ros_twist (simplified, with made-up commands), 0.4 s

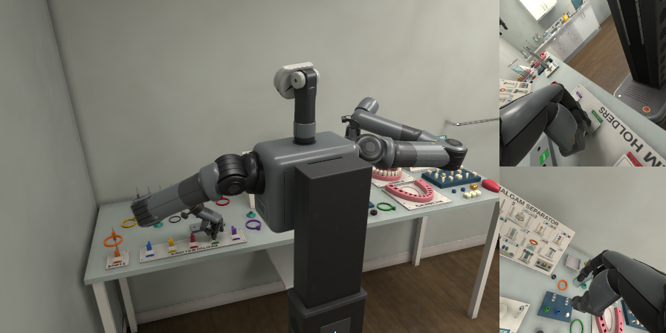R 416 -432 1182, 1 1 -100, 95 -32 0, 17, tips 17 23 124, 26 69 125, 6 44 75, -13 40 67. L 432 212 876, -1 -1 -100, 29 96 -1, 0, tips 24 -43 81, 23 -45 123, 6 -44 75, -13 -40 67. Base. Camera -854 479 1754, 87 -30 -40, -34 -94 -4

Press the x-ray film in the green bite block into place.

right_twist: {linear: {x: 0.000, y: 0.001, z: -0.001}, angular: {x: 0.00, y: 0.00, z: 0.00}}
right_gripper: {position: 0.016}
right_thumb: {thumb_x: 0.000, thumb_y: 0.000, thumb_z: 0.000}
right_index: {index_x: 0.000, index_y: 0.000, index_z: 0.000}
right_middle: {middle_x: 0.000, middle_y: 0.000, middle_z: 0.000}
right_ring: {ring_x: 0.000, ring_y: 0.000, ring_z: 0.000}
left_twist: {linear: {x: -0.001, y: 0.000, z: 0.057}, angular: {x: 0.00, y: 0.00, z: 0.00}}
left_gripper: {position: 0.000}
left_thumb: {thumb_x: 0.000, thumb_y: 0.000, thumb_z: 0.000}
left_index: {index_x: 0.000, index_y: -0.005, index_z: 0.001}
left_middle: {middle_x: 0.000, middle_y: 0.000, middle_z: 0.000}
left_ring: {ring_x: 0.000, ring_y: 0.000, ring_z: 0.000}
cmd_vel: {linear: {x: 0.000, y: 0.000}, angular: {z: 0.000}}
